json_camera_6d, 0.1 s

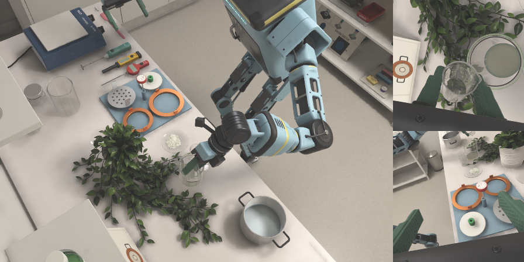R -235 -398 1277, 49 87 -2, -85 47 -25, 110. L -14 115 1092, -59 59 55, 62 -11 78, 41. Camera 2022, 4 -54 -84
{"right": {"position": [-0.235, -0.398, 1.277], "rotation": [0.205, -0.138, -0.969, -0.846, 0.474, -0.246], "gripper": 0.110}, "left": {"position": [-0.014, 0.115, 1.092], "rotation": [-0.522, -0.797, 0.304, 0.618, -0.107, 0.779], "gripper": 0.041}}

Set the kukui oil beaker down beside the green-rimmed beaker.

{"right": {"position": [-0.235, -0.398, 1.277], "rotation": [0.205, -0.138, -0.969, -0.845, 0.474, -0.246], "gripper": 0.110}, "left": {"position": [-0.009, 0.114, 1.090], "rotation": [-0.620, -0.763, 0.181, 0.539, -0.247, 0.805], "gripper": 0.031}}
